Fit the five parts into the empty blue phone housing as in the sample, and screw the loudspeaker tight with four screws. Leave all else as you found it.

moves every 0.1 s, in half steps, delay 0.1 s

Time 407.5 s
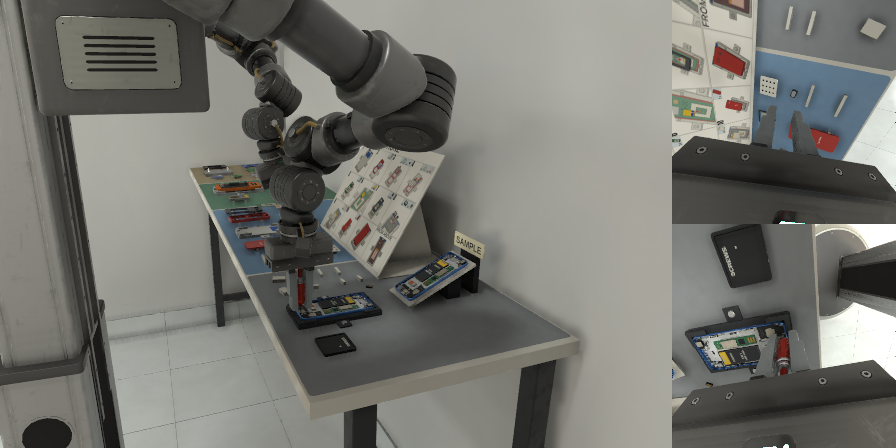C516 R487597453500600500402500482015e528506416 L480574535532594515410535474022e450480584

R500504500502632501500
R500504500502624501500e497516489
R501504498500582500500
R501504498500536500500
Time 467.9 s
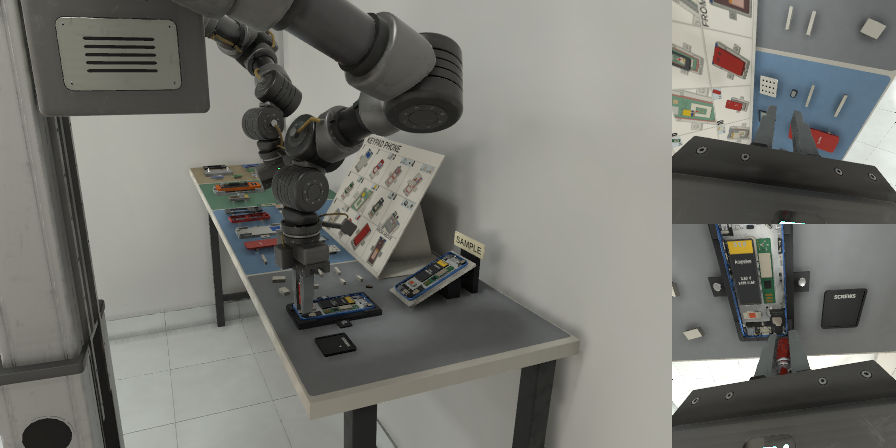C516 R488596450500600500569500427015e531500417 L480574535532594515410535474022e451479584

R500500500500368500500e500498500
R500500500500366500500e499502497
R498500499500376500500e498502499
R498500499500420500500
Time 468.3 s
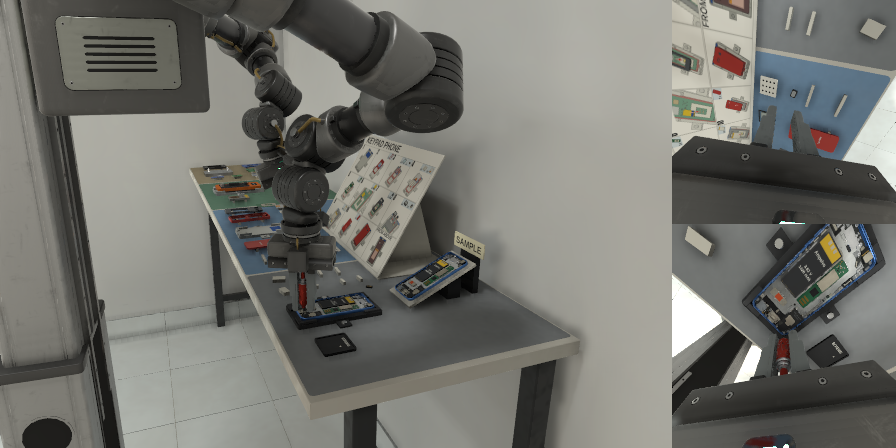C516 R488596450500600500600500507015e531500417 L480574535532594515410535475022e451479584

R500500500500464500500
R500502500500494500500
R500504500500510500500
R500504500500550500500
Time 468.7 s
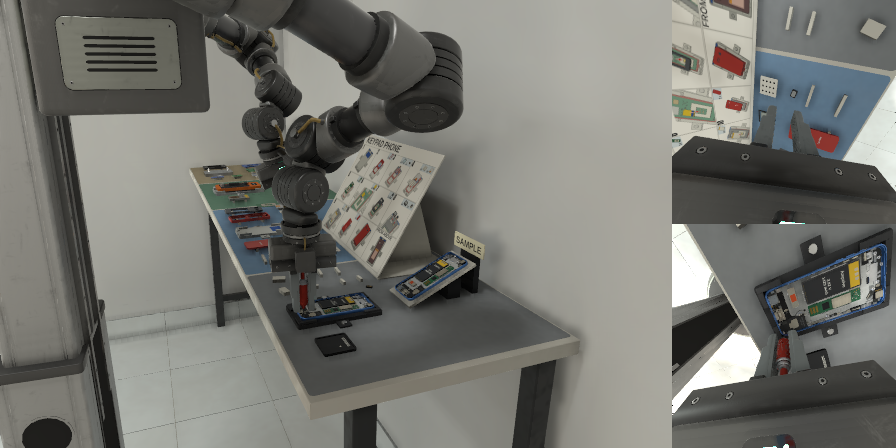C516 R488597450500600500598500520015e531500417 L480574535532594515410535475022e451479584

R501502498500594500500
R501502498500624500500e496524483
R501502498500630500500
R501502498500630500500e496516491
